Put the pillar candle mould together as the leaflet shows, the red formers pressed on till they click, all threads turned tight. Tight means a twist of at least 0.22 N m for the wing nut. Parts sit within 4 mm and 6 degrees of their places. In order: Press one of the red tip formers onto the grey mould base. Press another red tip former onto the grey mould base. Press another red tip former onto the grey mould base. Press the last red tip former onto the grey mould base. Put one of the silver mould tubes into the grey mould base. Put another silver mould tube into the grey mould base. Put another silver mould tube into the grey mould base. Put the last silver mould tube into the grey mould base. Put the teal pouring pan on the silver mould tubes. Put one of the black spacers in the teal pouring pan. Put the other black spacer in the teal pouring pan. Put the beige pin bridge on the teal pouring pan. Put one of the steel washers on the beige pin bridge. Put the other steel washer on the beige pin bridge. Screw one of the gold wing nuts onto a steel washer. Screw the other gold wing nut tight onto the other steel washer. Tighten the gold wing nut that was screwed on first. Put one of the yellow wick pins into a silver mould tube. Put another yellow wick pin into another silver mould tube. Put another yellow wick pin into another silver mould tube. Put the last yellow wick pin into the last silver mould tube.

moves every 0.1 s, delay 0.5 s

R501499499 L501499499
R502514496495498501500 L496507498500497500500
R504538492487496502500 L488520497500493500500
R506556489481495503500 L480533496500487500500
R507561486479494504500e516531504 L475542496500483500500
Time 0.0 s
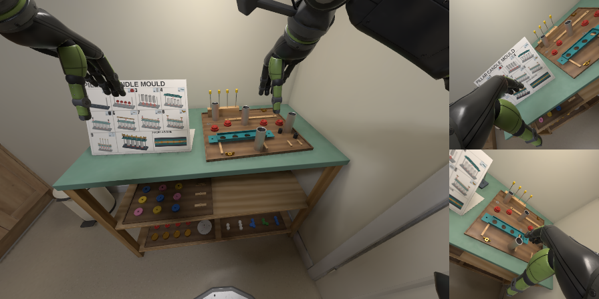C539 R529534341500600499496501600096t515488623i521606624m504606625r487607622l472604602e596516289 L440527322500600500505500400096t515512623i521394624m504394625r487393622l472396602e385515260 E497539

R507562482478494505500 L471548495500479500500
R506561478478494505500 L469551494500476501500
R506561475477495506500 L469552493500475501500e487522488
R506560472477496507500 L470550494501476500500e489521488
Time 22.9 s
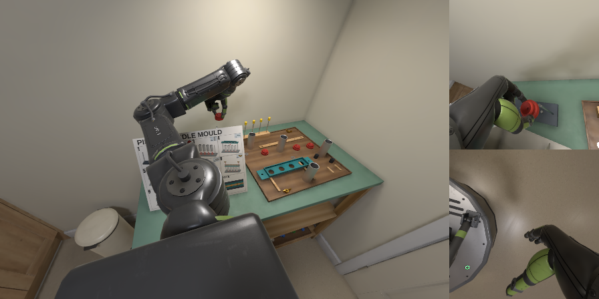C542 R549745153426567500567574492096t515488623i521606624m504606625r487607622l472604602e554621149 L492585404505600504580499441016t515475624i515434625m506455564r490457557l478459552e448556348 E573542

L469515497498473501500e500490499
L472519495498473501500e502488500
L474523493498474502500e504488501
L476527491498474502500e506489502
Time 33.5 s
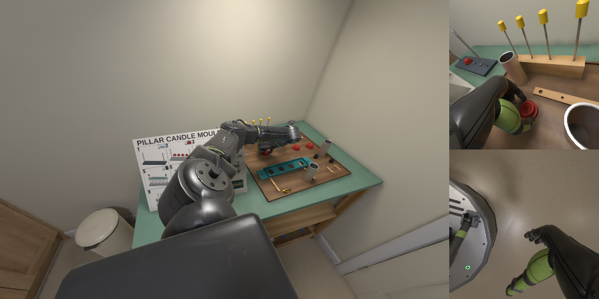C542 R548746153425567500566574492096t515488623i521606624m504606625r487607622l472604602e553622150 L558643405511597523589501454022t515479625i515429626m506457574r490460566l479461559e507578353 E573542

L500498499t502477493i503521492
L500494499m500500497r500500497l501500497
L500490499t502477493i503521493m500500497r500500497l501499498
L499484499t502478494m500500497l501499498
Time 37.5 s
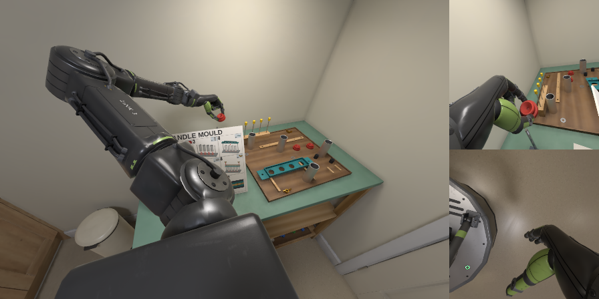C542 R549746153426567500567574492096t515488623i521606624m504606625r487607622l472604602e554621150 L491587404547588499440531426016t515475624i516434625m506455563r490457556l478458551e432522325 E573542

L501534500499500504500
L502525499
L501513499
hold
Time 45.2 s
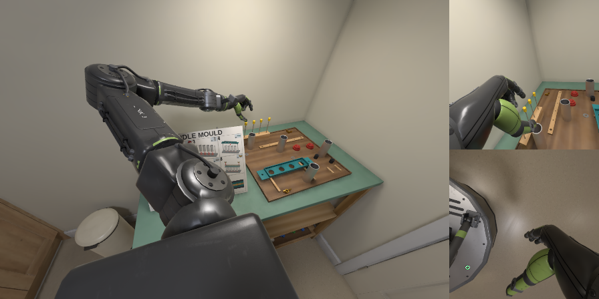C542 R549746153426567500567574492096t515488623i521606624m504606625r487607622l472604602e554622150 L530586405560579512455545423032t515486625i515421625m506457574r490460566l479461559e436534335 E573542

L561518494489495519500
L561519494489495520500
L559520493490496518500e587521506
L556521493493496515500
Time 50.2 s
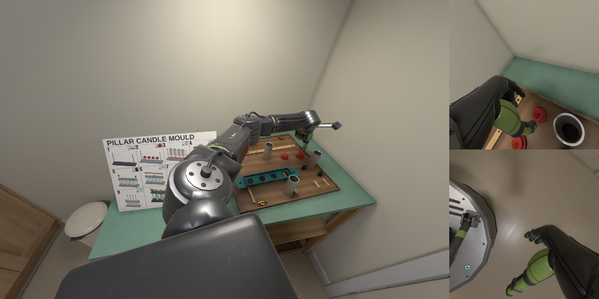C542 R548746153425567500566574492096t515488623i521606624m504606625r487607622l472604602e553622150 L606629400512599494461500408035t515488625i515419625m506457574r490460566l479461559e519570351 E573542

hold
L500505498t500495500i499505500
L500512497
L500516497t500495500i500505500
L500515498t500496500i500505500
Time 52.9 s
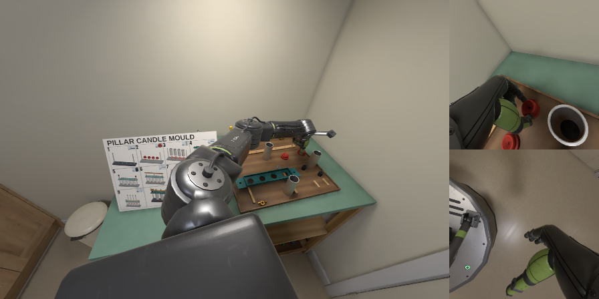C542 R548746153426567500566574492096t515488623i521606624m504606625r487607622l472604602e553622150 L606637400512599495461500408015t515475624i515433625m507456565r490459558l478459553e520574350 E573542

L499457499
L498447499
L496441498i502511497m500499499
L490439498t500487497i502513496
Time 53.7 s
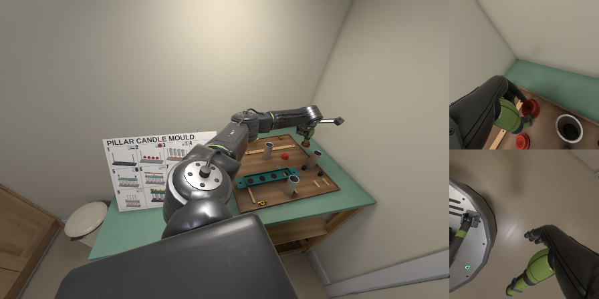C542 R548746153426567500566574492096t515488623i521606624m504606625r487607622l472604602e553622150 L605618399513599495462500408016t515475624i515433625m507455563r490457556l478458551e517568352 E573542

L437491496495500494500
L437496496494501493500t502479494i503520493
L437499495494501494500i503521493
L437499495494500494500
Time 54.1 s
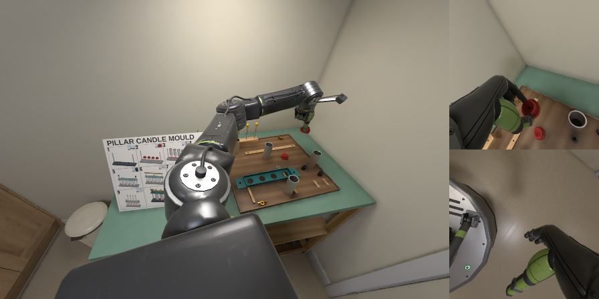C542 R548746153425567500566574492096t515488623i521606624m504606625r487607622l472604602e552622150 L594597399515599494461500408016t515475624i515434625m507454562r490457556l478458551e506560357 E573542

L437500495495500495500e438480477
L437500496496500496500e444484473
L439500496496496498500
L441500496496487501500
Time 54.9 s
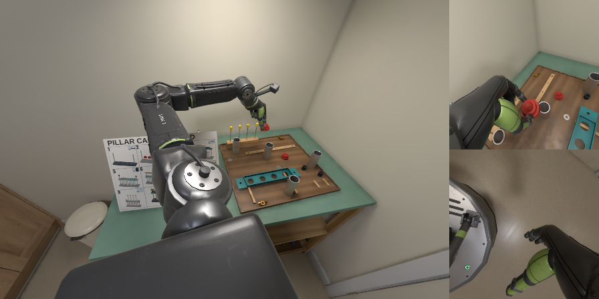C542 R549746153426567500567574492096t515488623i521606624m504606625r487607622l472604602e553622150 L542594396531593481462494408015t515474624i516434625m507454562r490457556l478458551e451546349 E573542

L459500496500474508500
L461499496500474507500
L462499496500474507500
L464499496501474507500
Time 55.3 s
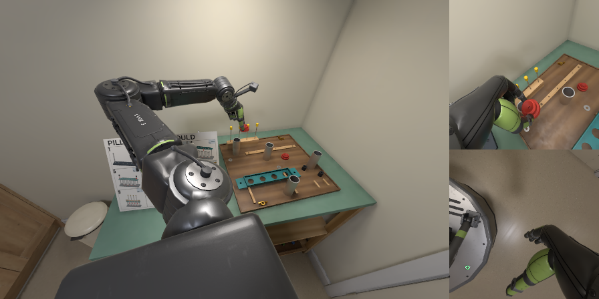C542 R549746153426567500567574492096t515488623i521606624m504606625r487607622l472604602e553622150 L519594394531594486491488401015t515474624i516434625m507454562r490457556l478458551e437539338 E573542

L465499496502474506500
L465499497502474506500
L465499497501474505500t502483495i502518494
L466499496501474504500t502480494i503520493e499497497
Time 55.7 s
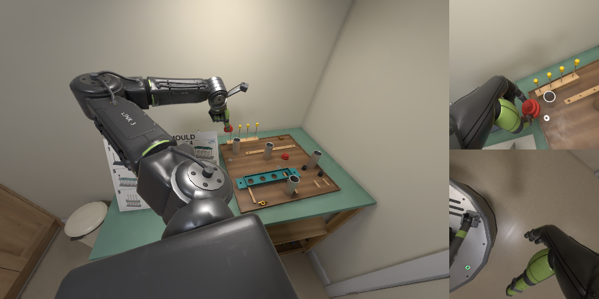C542 R549746153426567500567574492096t515488623i521606624m504606625r487607622l472604602e554622150 L501594393525597496530489405015t515474624i516434625m507454562r490457556l478458551e432534331 E573542

L466500496501474504500t502482495i503518494
L465500497501474503500t502480495i503519494
L465499497501474502500t501482495i502517494
L465499496500474501500t501489497i501511497r500499499
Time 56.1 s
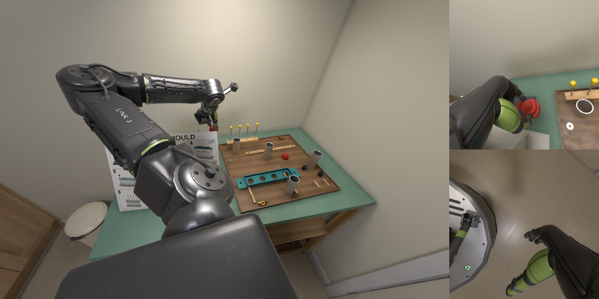C542 R549746153426567500567574492096t515488623i521606624m504606625r487607622l472604602e554622150 L485594392516598507564495423015t515474624i516434625m507454562r490457556l478458551e431529328 E573542

L465499497500474501500t501491498i501509498
L465499497500474501500
L465499497500473500500
L464500497500473500500
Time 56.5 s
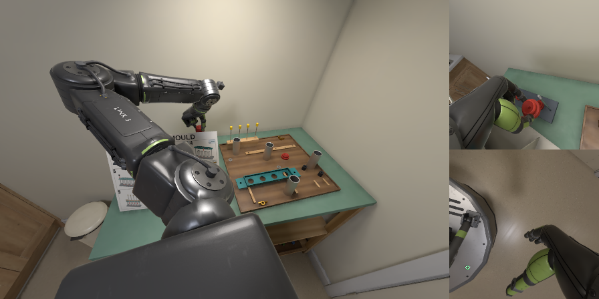C542 R549746153426567500567574492096t515488623i521606624m504606625r487607622l472604602e554622150 L469594391508599513589499454015t515474624i515434625m507454562r490457556l478458551e430528326 E573542

L463501498500474501500
L463502498500474501500e499506502
L462505499500474500500
L461508499500474500500
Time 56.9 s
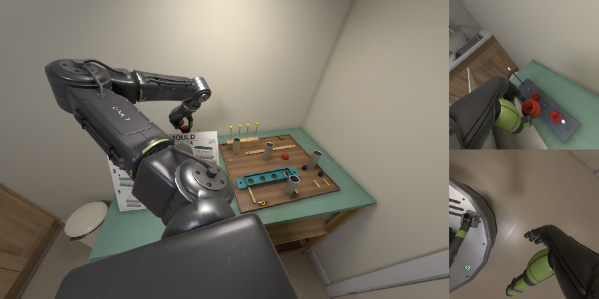C542 R549746153426567500567574492096t515488623i521606624m504606625r487607622l472604602e554622150 L453594390502599516600500491016t515475624i515434625m507454562r490456556l478458551e430527325 E573542

L462513501499473500500
L464521503499473500500
L470529506500475501500t501489498i502511497
L478533507500478501500t500487497i502513496
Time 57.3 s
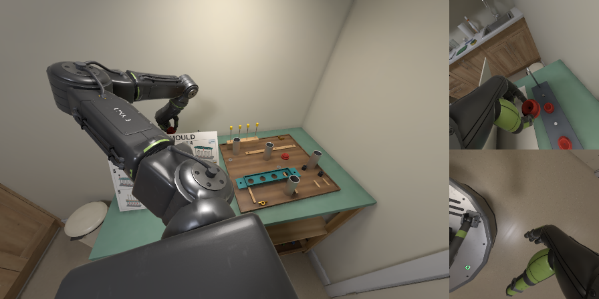C542 R549746154426567500567574492096t515488623i521606624m504606625r487607622l472604602e554622150 L436595389496599515595500530016t515475624i515434625m507454562r490456556l478458551e429528325 E573542

L487531506500485500500t501485497i503515496
L493526503500493500500t501483495i503517495
L496516501501498501500t502480494i503518494
L499506499t502479494i503520493
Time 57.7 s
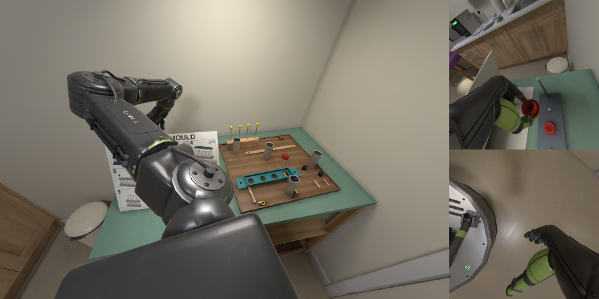C542 R549746153426567500567574492096t515488623i521606624m504606625r487607622l472604602e554622150 L419603390490599511576500565016t515475624i515434625m507454562r490456556l478458551e431533329 E573542

L501500499t502482495i502518494
Lt501489498i500511497
Lt501491498i500509497
Li501509498
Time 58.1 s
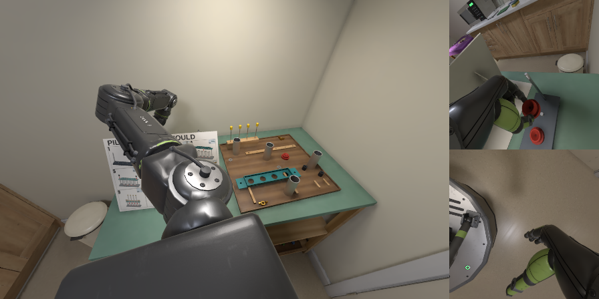C542 R549746153426567500567574492096t515488623i521606624m504606625r487607622l472604602e554622150 L413616392488599509563500578015t515475624i516434625m507454562r490456556l478458551e435542336 E573542

hold
L503499499
hold
L503498499
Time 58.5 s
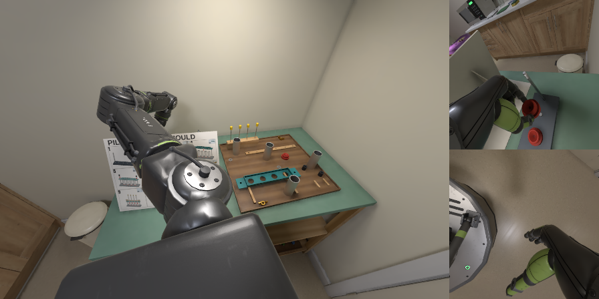C542 R549746153426567500567574492096t515488623i521606624m504606625r487607622l472604602e554622150 L413617392488599510563500578016t515475624i515434625m507454562r490456556l478458551e435543337 E573542

L502498499
hold
hold
Le503496503
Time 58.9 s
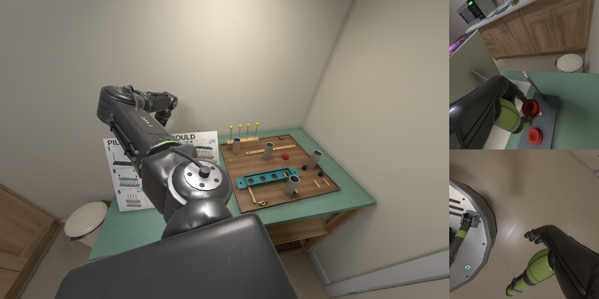C542 R549746153426567500567574492096t515488623i521606624m504606625r487607622l472604602e554622150 L413617392488599510563500578016t515475624i516433625m507454562r490456556l478458551e435543337 E573542

Le506491504
L502499499499500500500e510488506
Le512487507
Le512487507
L501499499e512488507
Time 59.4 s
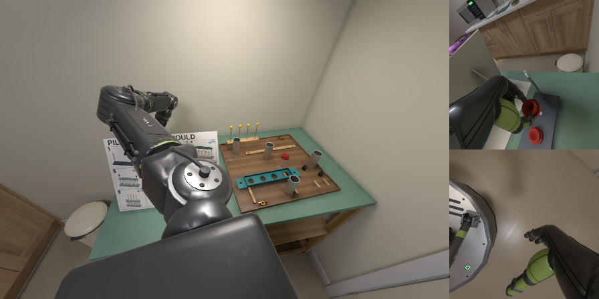C542 R549746153426567500567574492096t515488623i521606624m504606625r487607622l472604602e554622150 L413617392488599510563500578016t515475624i516433625m507454562r490456556l478458551e435543337 E573542

Le512490507
hold
hold
hold
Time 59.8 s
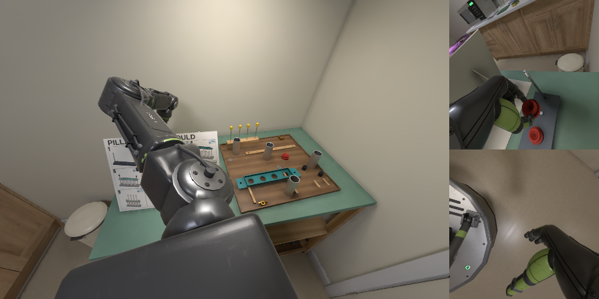C542 R549746153426567500567574492096t515488623i521606624m504606625r487607622l472604602e554622150 L414617392488599509563500578016t515475624i516433625m507454562r490456556l478458551e439538339 E573542

hold
L499511497
L498524496
L498530496500499501500
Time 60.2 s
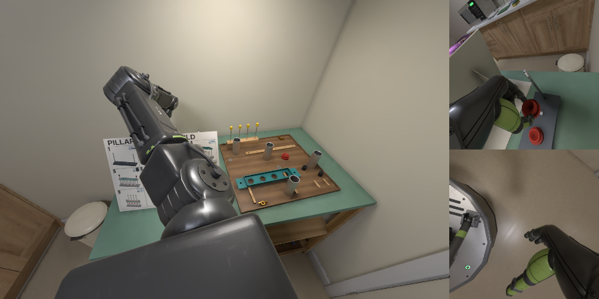C542 R549746153426567500567574492096t515488623i521606624m504606625r487607622l472604602e554622150 L413617392488599509563501578016t515475624i516433625m507454562r490456556l478458551e443534341 E573542

L499528496t501489498i501512497
L499523497500500501500t501486497i501514496
L500517497t501484496i502516495
L501508498t502482495i503518494
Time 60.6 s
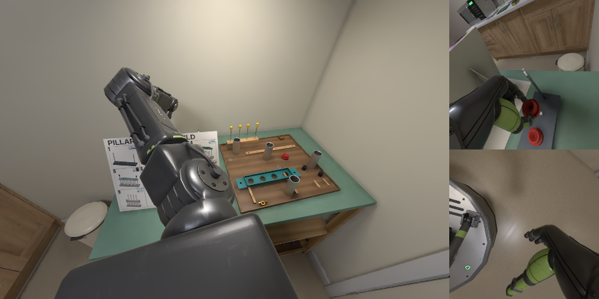C542 R549746153426567500567574492096t515488623i521606624m504606625r487607622l472604602e554622150 L413621392488599509563500578016t515475624i516433625m507454562r490456556l478458551e443535341 E573542

L501501499t502484496i503516495
Lt501491498i502509498
hold
L501500499i501509498
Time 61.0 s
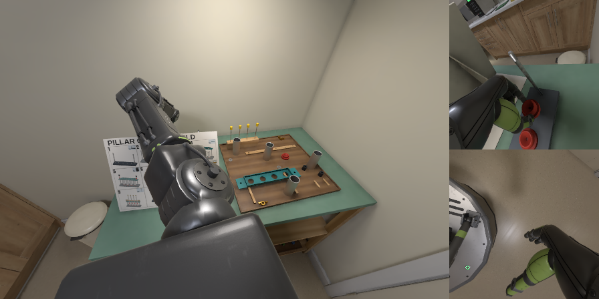C542 R549746153426567500567574492096t515488623i521606624m504606625r487607622l472604602e554622150 L412633390487599509563501578016t515475624i515434625m507454562r490456556l478458551e445541344 E573542

L501504499
L501509500
L501509500501500501500
L501506499
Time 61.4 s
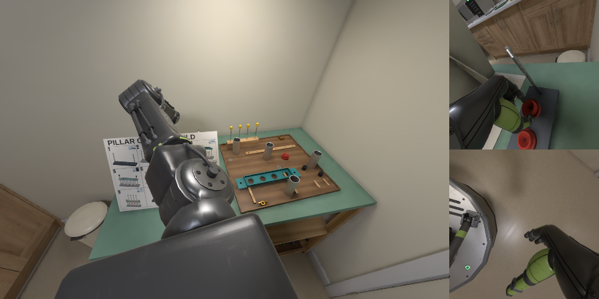C542 R549746153426567500567574492096t515488623i521606624m504606625r487607622l472604602e554622150 L412634390487599509563501578016t515475624i516434625m507454562r490456556l478458551e446543345 E573542

L501505499
L501505499
L501505499
L501506499
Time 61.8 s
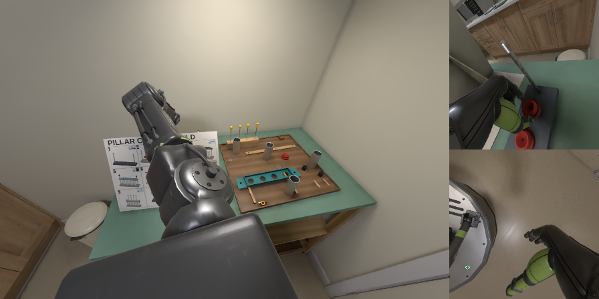C542 R549746153426567500567574492096t515488623i521606624m504606625r487607622l472604602e554622150 L412637391487599510563501578016t515475624i515434625m507454562r490456556l478458551e447544346 E573542

L501507499t500489497i501510497
L502508500t501486497i502512497
L502508501499500499500t501484496i502513496
Lt501481496i502515496
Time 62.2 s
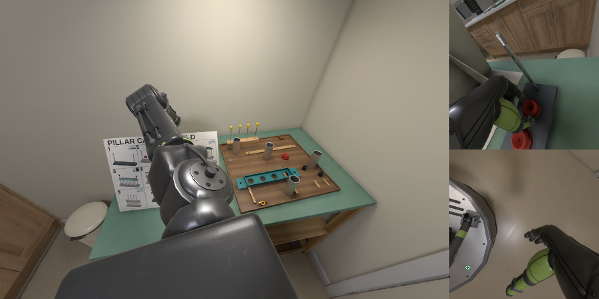C542 R549746153426567500567574492096t515488623i521606624m504606625r487607622l472604602e554622150 L412640390486598510563501578016t515475624i515434625m507454562r490456556l478458551e448546347 E573542

L502508500t501479495i502517495
L502509500t502477494i503519494
L502510500
hold
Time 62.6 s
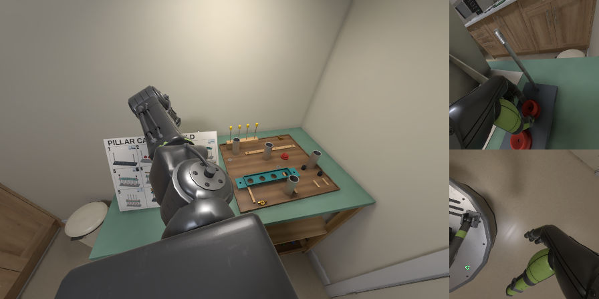C542 R548746154426567500566574492096t515488623i521606624m504606625r487607622l472604602e553622151 L411641391485598511563501578017t515476624i515435625m507454562r490456556l478458551e448548348 E573542

hold
L501498502t501483496i502514496
L502495501t501494499i501505499
L501495500t500502500i500500499
L502494499t500505500i500498500
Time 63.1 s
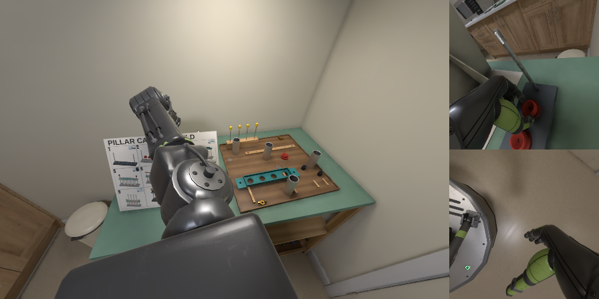C542 R548746154425567500566574492096t515488623i521606624m504606625r487607622l472604602e553622151 L411641391485598510563501578016t515476624i515435625m507454562r490456556l478458551e448548349 E573542

L502488499t500506500i500497500
L503482500t500512500i500486500m500501505r500502504l501502504
L509478503t500509500m500501506r500501503l500501503
L519477507500501500500i500491500m500500506r500502506l501502506
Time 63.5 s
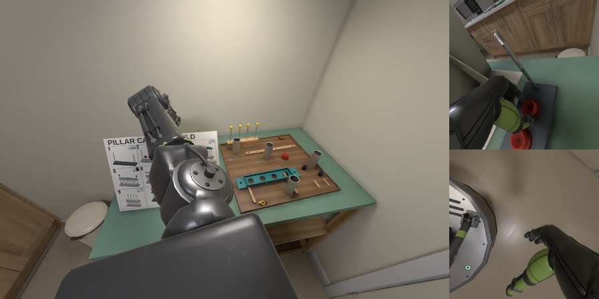C542 R549746153426567500567574492096t515488623i521606624m504606625r487607622l472604602e554622150 L412640391486599509563501578016t515475624i515434625m507454562r490456556l478458551e449547347 E573542

L530475512500504500500m500500506r500501503l500500503
L538473516500507500500m500501505l500500503
L544472518500515500500m500501504r500500502l500500502
L544472518499522499500
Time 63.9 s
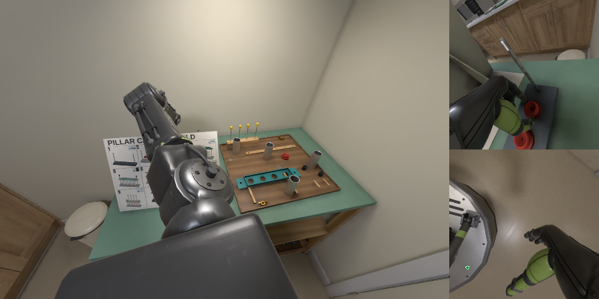C542 R549746153426567500567574492096t515488623i521606624m504606625r487607622l472604602e554622150 L412636391486599510563501578026t515482624i515427625m507455564r490457557l478459552e447544346 E573542

L542471518499526498500r500500502
L540472517499526497500r500500502l501500501
L538473517498526497500
L536473516497526496500r500500502
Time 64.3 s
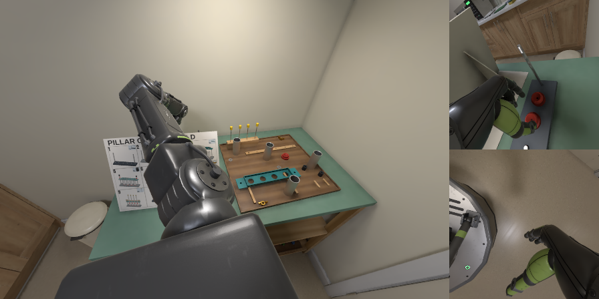C542 R549746153426567500567574492096t515488623i521606624m504606625r487607622l472604602e554622150 L424626396487599510567501575036t515488624i515418625m507456572r490459562l478460557e448539346 E573542

L535474515498526496500r500501501l500500501
L535476513498526496500
L535478512498526496500
L536479511498525495500
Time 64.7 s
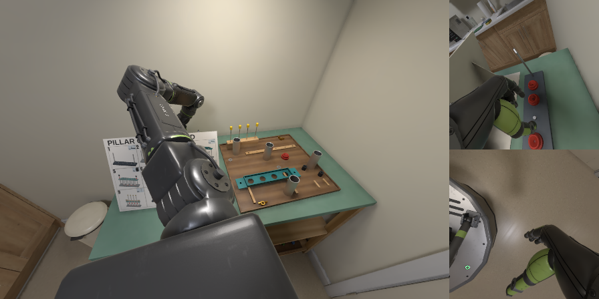C542 R549746153426567500567574492096t515488623i521606624m504606625r487607622l472604602e554622150 L442615404494599512588500547036t515488624i515418625m507456574r490459564l478461558e448534345 E573542

L537481509498525495500
L538483507498526495500
L540485504499526495500
L541487503499525494500
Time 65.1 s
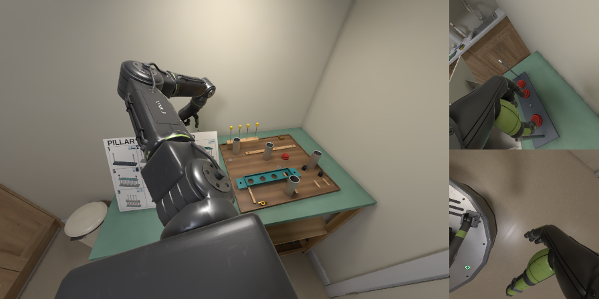C542 R549746153426567500567574492096t515488623i521606624m504606625r487607622l472604602e554622150 L457604410503600508599496511036t515488624i515418625m507456574r490460566l479461560e449531344 E573542

L542489501499525494500
L543490499499525494500
L545492497500525494500
L546495495500525494500
